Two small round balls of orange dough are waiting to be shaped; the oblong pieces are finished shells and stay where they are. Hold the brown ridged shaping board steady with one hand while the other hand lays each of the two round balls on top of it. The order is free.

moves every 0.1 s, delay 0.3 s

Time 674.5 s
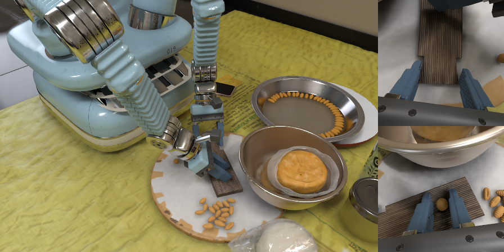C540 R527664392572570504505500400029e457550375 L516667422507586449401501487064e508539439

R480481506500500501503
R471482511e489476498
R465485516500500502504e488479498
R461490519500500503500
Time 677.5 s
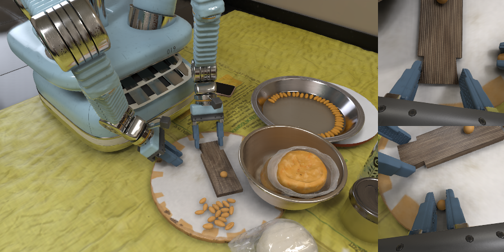C540 R494667408568574504506500400015e452552372 L516667422507586449401501487064e508539439

R501493500
R505486499500499500500
R515480498500495499500
R525478497500491499500
R534482496500488499500e497478503
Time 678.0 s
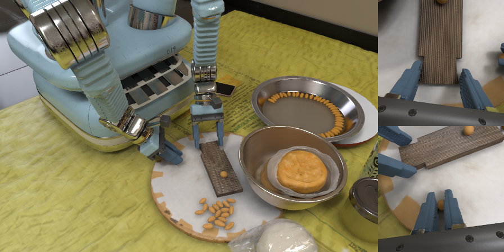C540 R494664408568574504506500400015e452549372 L516667422507586449401501487064e508539439

R541489495500485498500e494490499
R543498495501484498500e495505496
R541506495501485498500
R534513494500490498500
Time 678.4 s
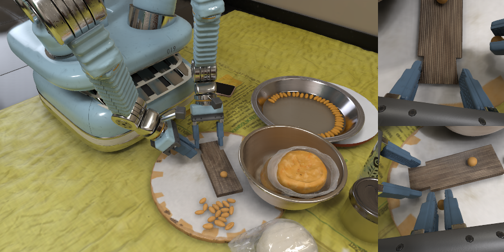C540 R511657406567572518526500404015e451541373 L516667422507586449401501487064e508539439

R524517495500496499500
R513515498
R505512499500500500500
R501507500
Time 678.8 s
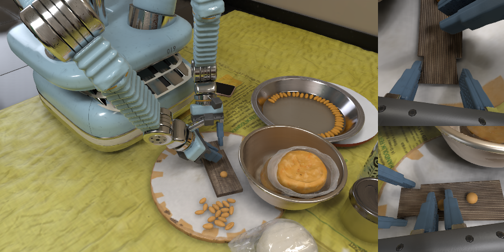C540 R523662404565571527538500407015e451550371 L516667422507586449401501487064e508539439

R500503500
hold
hold
R500501500500500500511
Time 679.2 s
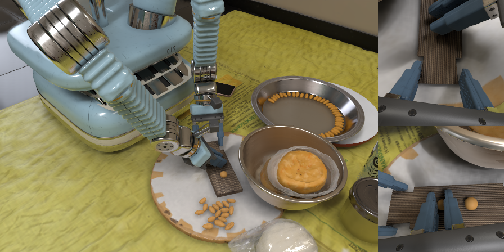C540 R524664404565571527538500407015e451553371 L516667422507586449401501487064e508539439

hold
hold
hold
R500500500
R497495499
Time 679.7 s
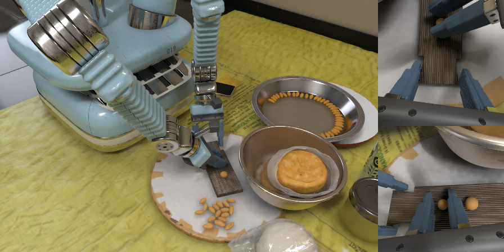C540 R524664404565571527538500407026e451553371 L516667422507586449401501487064e508539439

R494488498
R489480496
R484474493500500500525 L500501500500500500524
R478470491e470473491
R473469489500499500540e462473490
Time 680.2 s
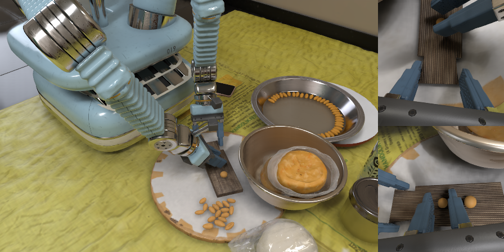C540 R521659403565571527538500407026e449548371 L516667422507586449401501487064e508539439

R472472489500499500533e461476492 L500500500
R474477490500500500531e462481493 L500499501
R480484492e470488495 L500493502
R487490495e479494497 L500486504
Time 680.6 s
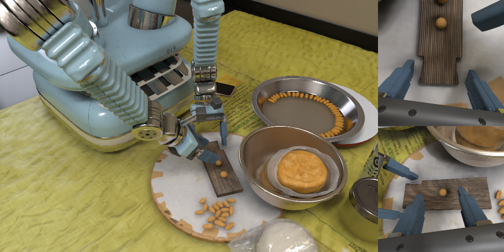C540 R511646399565571527538500408077e435536367 L516667422507586449401501487088e508539439

R493496498e488498498 L499476508
Re495500499 L498467512500500500505
L498462514e496462515
L498465514e490465514
